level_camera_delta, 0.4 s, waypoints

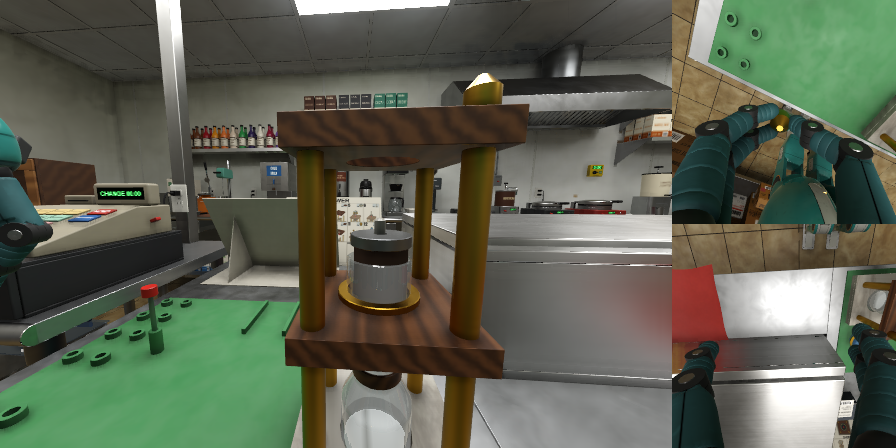R 342 -84 149, 0 100 0, -100 0 8, 126, tips 0 -75 146, 12 74 147, -12 74 147. L -299 71 168, 0 100 0, 94 0 34, 8, tips 0 12 143, 12 -13 145, -12 -13 146. Base. Head 5 7. Camera 277, 0 13 99, 100 0 0

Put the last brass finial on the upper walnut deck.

R500500500 L618416493499508501492t500479489i500519492m500519492 B500500500
